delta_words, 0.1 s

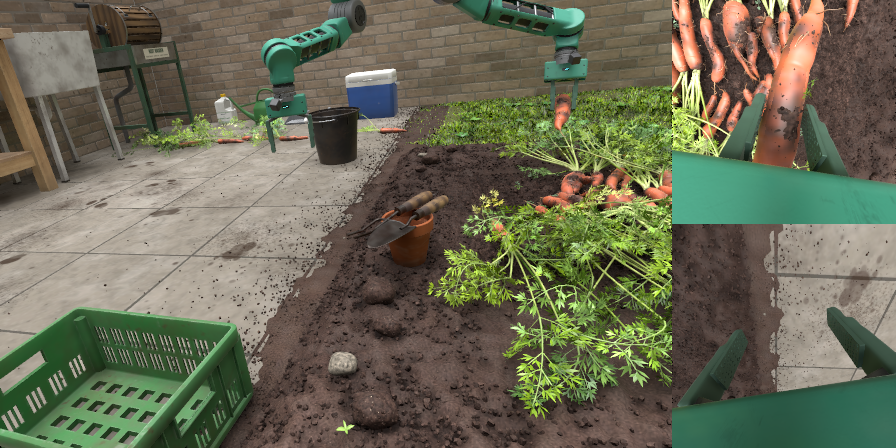R -160 274 1292, 0 100 -3, -100 0 -1, 104. L 646 282 1362, -14 94 -31, -92 0 40, 44. Base. Camera 626, -5 38 92, 99 12 0

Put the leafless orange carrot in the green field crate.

R left 2 near 2 tipaway 0 L left 2 near 2 tipaway 0 close 12 B549476433
